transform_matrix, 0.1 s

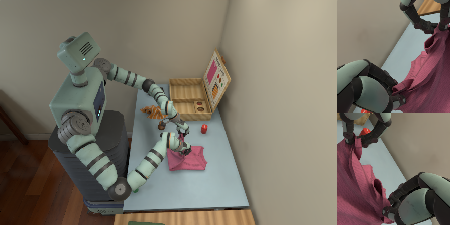R 532 -179 156, 0 0 -100, 93 36 0, 1, tips 14 35 103, 17 48 105, 4 48 105. L 533 -45 154, 0 0 -100, -95 30 0, 1, tips 14 -34 103, 17 -48 104, 4 -47 104. Base. Camera 421 -772 1042, 3 72 -70, 100 -2 2
right matrix: -0.361 0.932 -0.001 0.532 0.932 0.361 -0.003 -0.179 -0.002 -0.002 -1.000 0.156; gripper: 0.001; thumb: 0.014 0.035 0.103; index: 0.017 0.048 0.105; middle: 0.004 0.048 0.105
left matrix: -0.297 -0.955 -0.004 0.533 -0.955 0.297 0.000 -0.045 0.001 0.004 -1.000 0.154; gripper: 0.001; thumb: 0.014 -0.034 0.103; index: 0.017 -0.048 0.104; middle: 0.004 -0.047 0.104
base: 0.000 0.000 0.000

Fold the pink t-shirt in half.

right gripper: 0.000; thumb: 0.014 0.047 0.098; index: 0.017 0.038 0.101; middle: 0.004 0.044 0.103
left matrix: -0.298 -0.955 -0.004 0.533 -0.955 0.298 0.000 -0.046 0.001 0.004 -1.000 0.155; gripper: 0.000; thumb: 0.014 -0.046 0.098; index: 0.017 -0.040 0.101; middle: 0.004 -0.045 0.103
